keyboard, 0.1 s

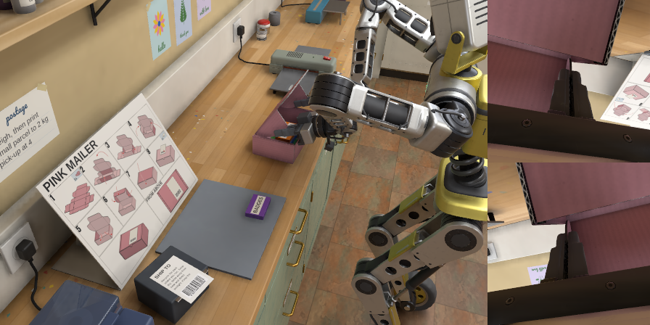R 181 766 1350, -84 39 38, -42 -1 -91, 2. L 106 767 1174, -85 38 35, -37 2 -93, 2. Base. Camera 862, 0 60 80, 100 0 0

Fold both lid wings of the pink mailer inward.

R> x2 L> x2
